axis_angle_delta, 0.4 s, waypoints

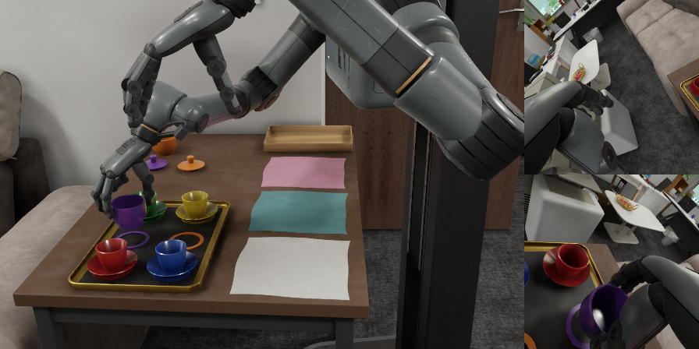R 570 61 88, 0 1 -100, 89 45 1, 65, tips 17 7 123, 27 88 125, 6 88 124, -14 43 56. L 416 443 389, 0 0 -100, -100 0 0, 96, tips 17 13 122, 29 -106 123, 6 -107 125, -18 -107 121. Base. Camera 377 1150 584, -7 -92 -38, -99 9 -4

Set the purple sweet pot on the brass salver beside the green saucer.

right position: 0.1 -0.1 -1.4; rotation: 0.85 -0.47 -0.23 0.2; gripper: 5.0; thumb: 0.1 1.2 0.0; index: 0.0 -0.5 0.0; middle: 0.0 -0.7 -0.1; ring: 0.0 0.0 0.0
left position: 0.0 0.0 0.0
base: 0.0 0.0 0.0
